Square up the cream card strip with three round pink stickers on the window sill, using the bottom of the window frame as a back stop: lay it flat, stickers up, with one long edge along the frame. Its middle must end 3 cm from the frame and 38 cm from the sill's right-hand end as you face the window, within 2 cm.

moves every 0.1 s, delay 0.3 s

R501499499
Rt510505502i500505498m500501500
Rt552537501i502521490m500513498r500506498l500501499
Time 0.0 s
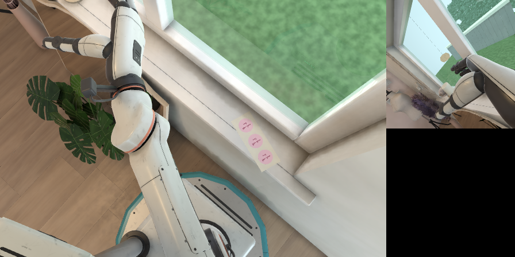C577 R438650343418522553553491585136t521485675i530648677m506649678r482650673l460647646e516636187

Rt581580481i505540476m500532493r498517494l496506496
Rt569614452i507548466m500548483r495541479l491514490
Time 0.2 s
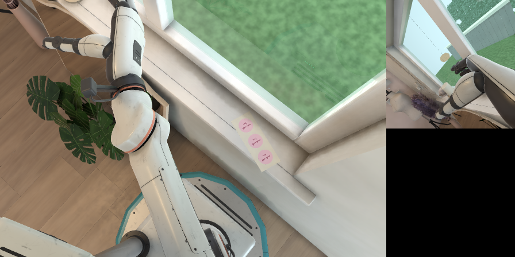C577 R438650343418522553553491585136t524485676i530649677m506649678r482650673l460647646e516636187

Rt512620434i506534473m501550472r494540477l485526478
Rt474585448m501533476r495533475l487523479
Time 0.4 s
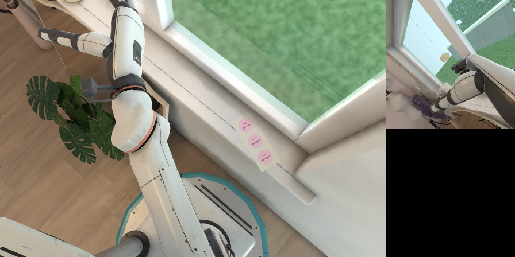C577 R438650343418522553553491585123t576521675i532666669m506665676r482657670l460646646e516636187

Rt472541474i501504495m501513488r498513489l492513486
Rt486511494i498496504m500499501
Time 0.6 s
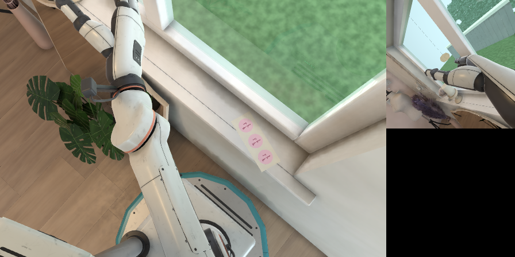C577 R438650343418522553553491585073t611605631i537697646m506701660r478689654l452658638e516636187

Rt498489509i490465527m499460525r501483514l499498501
Rt492469518i486419540m499396524r503426529l503469517
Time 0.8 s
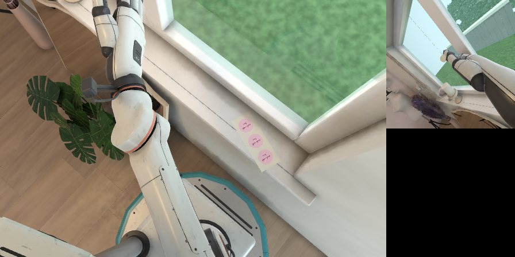C577 R438650343418522553553491585043t585644607i538700642m506715648r475702642l446669628e516636187

Rt478450516i490386527m502362472r508371495l515413509
R501500500t460439501i497410507m503397433r509382439l522395466
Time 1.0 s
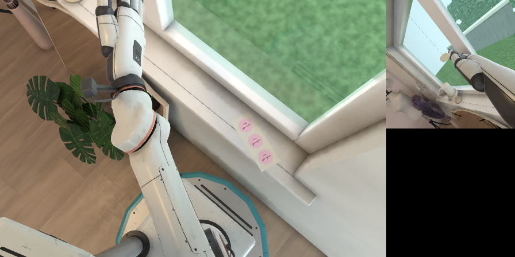C577 R438650343418522553553491585032t582643610i534690652m506703658r476698647l445667630e516636187

Rt461450491i502453496m504458438r506438426l516429438
Rt475470491i501488498l511477454
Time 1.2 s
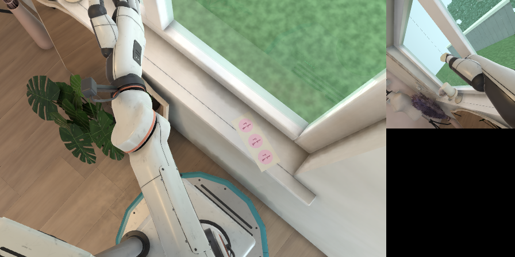C577 R438650343418522553552491585000t571615624i523620682m505604669r480619669l452626649e516636187

Rt489488496i500497499m500499493r501499488
Rt495496497m500500498r500500496l501500494
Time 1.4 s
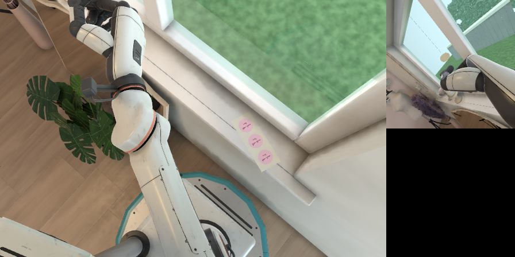C577 R438650343418522553552491585000t544577620i524575679m508562613r485557607l465556605e516636187

R505501500499500500500t496497498i500495498r500500498
R512505500498500499500t498499499i500499500l500501496
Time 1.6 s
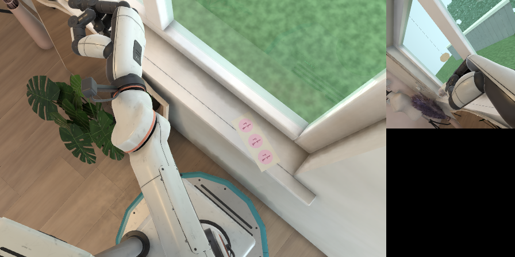C577 R438650343418522553553491585000t534565616i524573678m509562607r486557596l468554590e516636187

R519509500496500498500t499500500
R523512500494500498500i500502501
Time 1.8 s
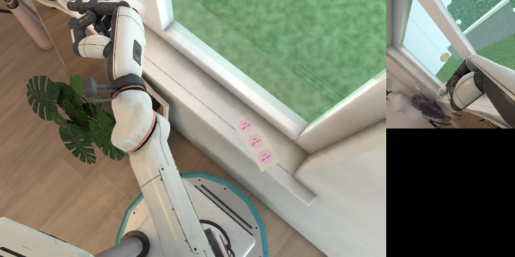C577 R439650344418523553553491585000t531563614i525568677m509562606r486557594l468554586e516636187

R525514500493501497500
R526514499492503496500
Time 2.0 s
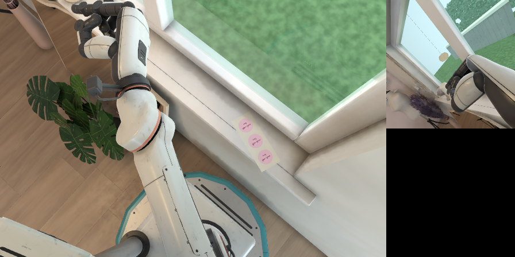C577 R443652344419525552552493585000t530562614i525567677m509562606r486557594l468555585e514636185

R528514499491504496500
R532515498490505496500
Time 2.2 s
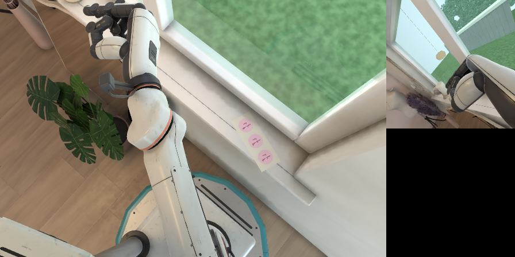C577 R448655344419529551552496585000t530563614i525568677m509562606r486557594l468555585e512637183

R535515496489507496500
R537515494487509496500
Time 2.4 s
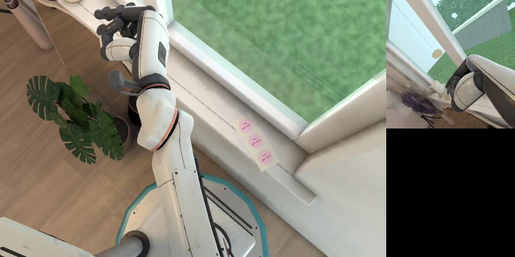C577 R453659343421534551554500584000t530563614i525568677m509562606r486557594l468555585e511637181

R537515493487510496500
R536515493487512496500
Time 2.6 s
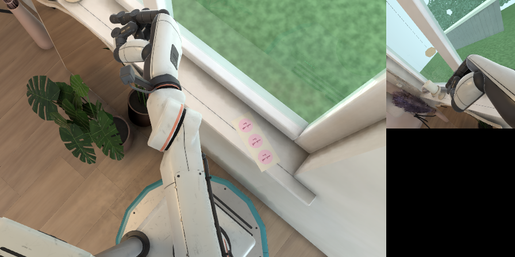C577 R461663343425541552559505581000t530563614i525568677m509562606r486557594l468555585e509638180

R534514491487514497500
R532513490488515497500
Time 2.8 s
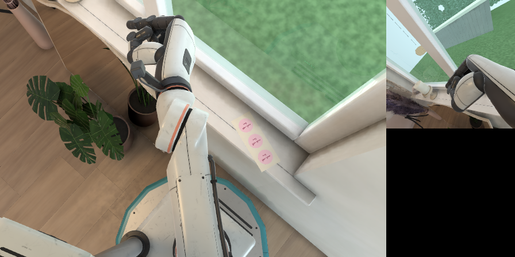C577 R469666341430547553565511576000t530563614i525568677m509562606r486557594l468555585e507639178

R529512489489515497500
R528512489490516497500
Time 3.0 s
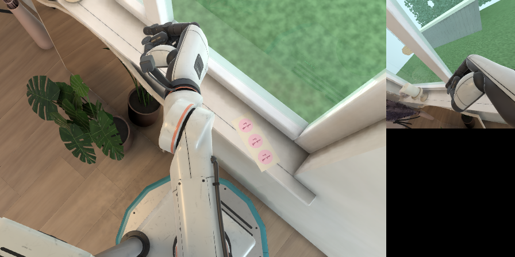C577 R477670340436554555572517567000t530563614i525568677m509562606r486557594l468555585e507639177

R526512487491516498500
R526512486492517498500
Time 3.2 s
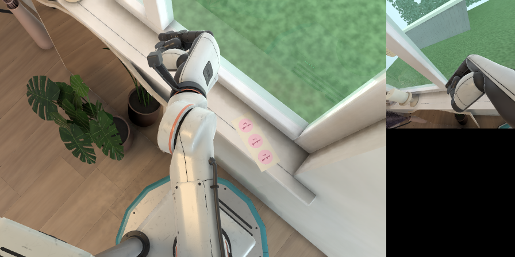C577 R486674337446561558582521554000t530563614i525568677m509562606r486557594l468555585e507640176

R525512485494517497500
R524513484494517497500
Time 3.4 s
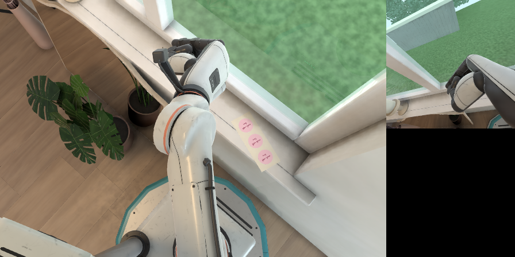C577 R491676335452564560586523545000t530563614i525568677m509562606r486557594l468555585e508640176

R523513483494517498500
R522513483495518498500
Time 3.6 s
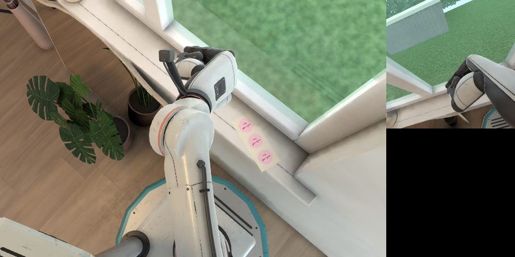C577 R497679332461567563592523532000t530563614i525568677m509562606r486557594l468555585e509640175

R522514482496518497500
R521514481496517497500
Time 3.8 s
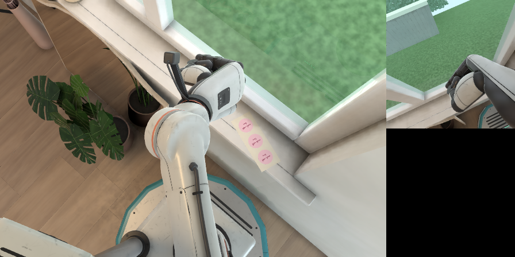C577 R503682328471570565596522519000t530563614i525568677m509562606r486557594l468555585e511640175

R521515479496518497500
R520515479496518496500
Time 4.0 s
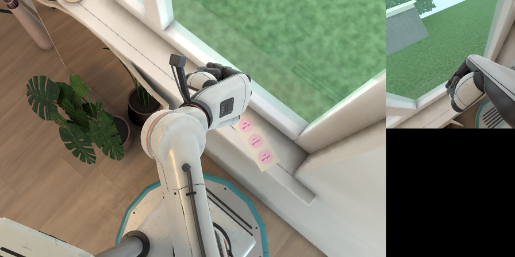C577 R509685324481572567598521505000t530563614i525568677m509562606r486557594l468555585e512640176

R520516479496517496500
R519516478497518496500
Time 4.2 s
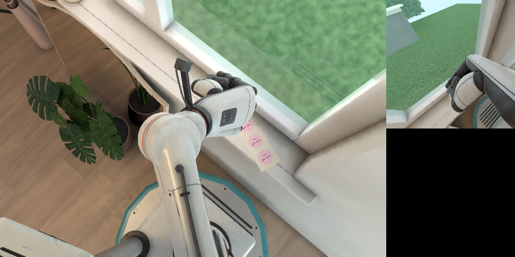C577 R515688320492574567598519491000t530563614i525568677m509562606r486557594l468555585e514640176

R518516477497518496500
R518517476496518495500
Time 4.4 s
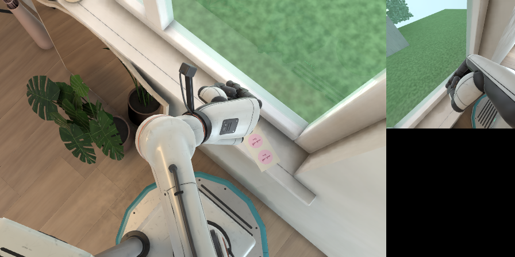C577 R520691315503575566596516478000t530563614i525568677m509562606r486557594l468555585e514640177

R518517476496518495500
R516516476496518495500
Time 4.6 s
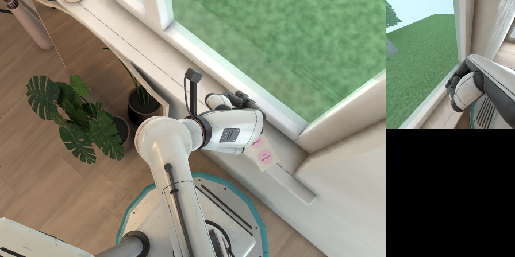C577 R525694310514576564593512465000t530563614i525568677m509562606r486557594l468555585e515639179

R515516475495517495500
R514516475495517495500
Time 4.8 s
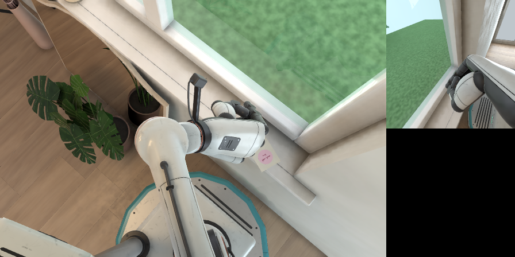C577 R530697304525576560588508453000t530563614i525568677m509562606r486557594l468555585e514638181

R514517475495518495500
R514516475495518495500
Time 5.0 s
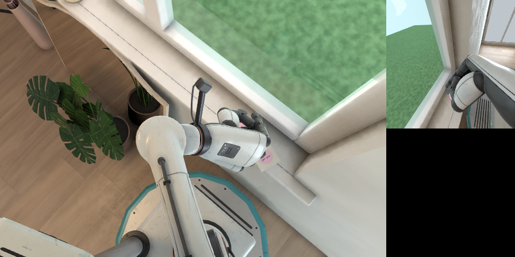C577 R534700298535576554581504442000t530563614i525568677m509562606r486557594l468555585e514637183

R513516474494518495500
R512516473494517495500
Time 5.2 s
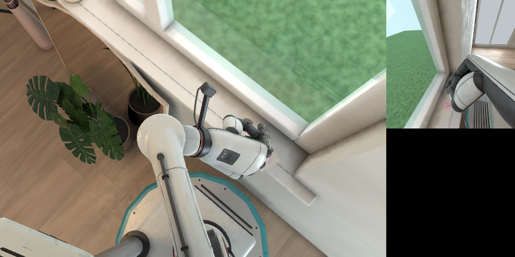C577 R538704292545576547573499432000t530563614i525568677m509562606r486557594l468555585e512635186

R511515474494517494500
R510515475494516495500
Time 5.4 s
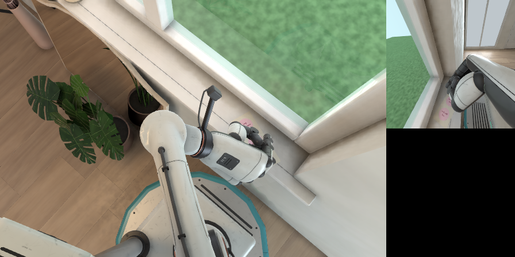C577 R542707286554575538563494423000t530563614i525568677m509562606r486557594l468555585e510634190

R508513477494514496500
R507511480495512496500
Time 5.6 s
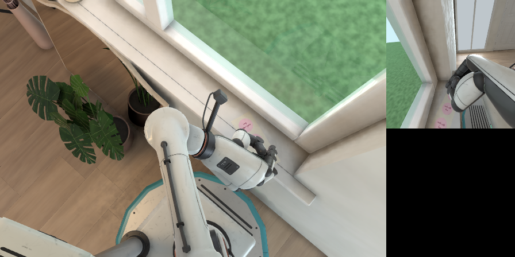C577 R545709280561574528553489416000t530563614i525568677m509562606r486557594l468555585e508632194

R505508485496510497500
R504506489497507498500
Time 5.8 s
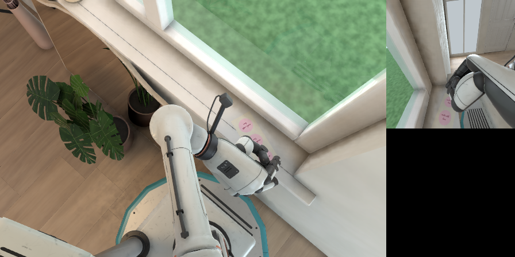C577 R547712274566572519543484411000t530563614i525568677m509562606r486557594l468555585e506631198

R502503494498504499500
hold
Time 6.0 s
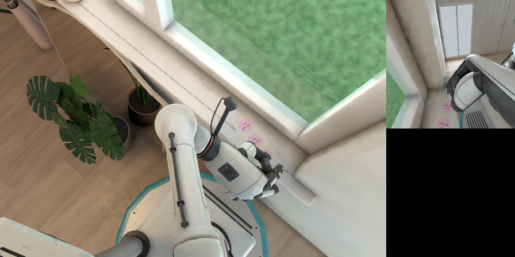C577 R548714271570571512536480409000t530563614i525568677m509562606r486557594l468555585e505630202

hold
R499508501
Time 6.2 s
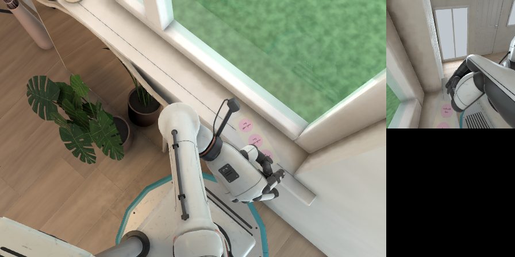C577 R549715269571570509533479408000t530563614i525568677m509562606r486557594l468555585e505630204

R497516503
R497520504
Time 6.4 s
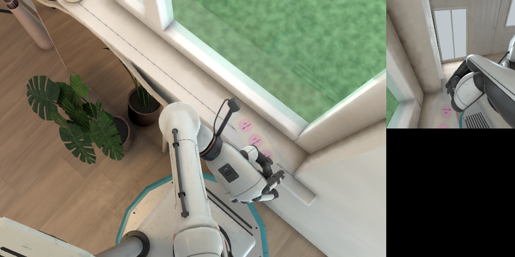C577 R549715269571570508532478408000t530563614i525568677m509562606r486557594l468555585e505630204

R497520503
R498517502
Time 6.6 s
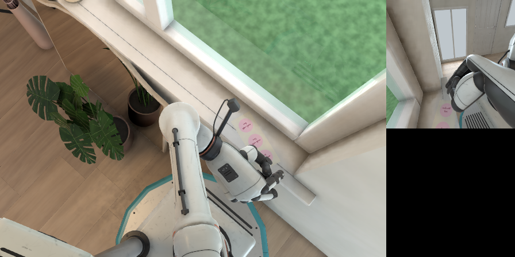C577 R548718270571570508532478408000t530563614i525568677m509562606r486557594l468555585e504630207

R499512501
R500506500500499502500
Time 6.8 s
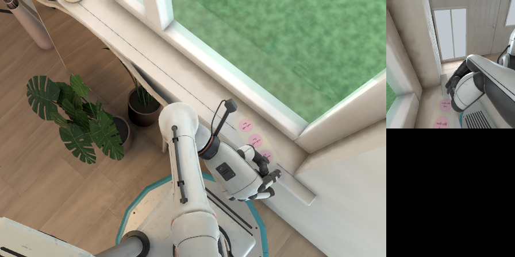C577 R548723270571570508532478408000t530563614i525568677m509562606r486557594l468555585e503629212

hold
R501506499
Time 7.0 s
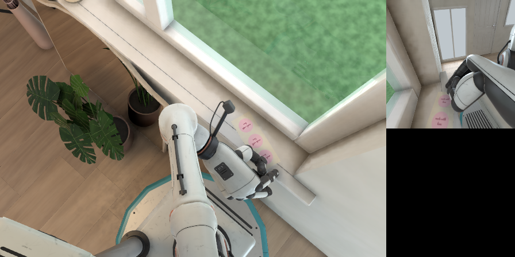C577 R547724271572569508532478408000t530563614i525569677m509562606r486557594l468555585e503629214

Ri499498499
R501505500
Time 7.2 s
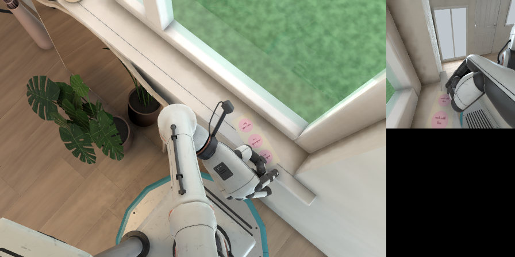C577 R547724271571570508532478408000t530563614i525569677m509562606r486557594l468555585e503629214

R498504502499498502500i499497499
R494503506499496501500i499498499
R492502511498494501500
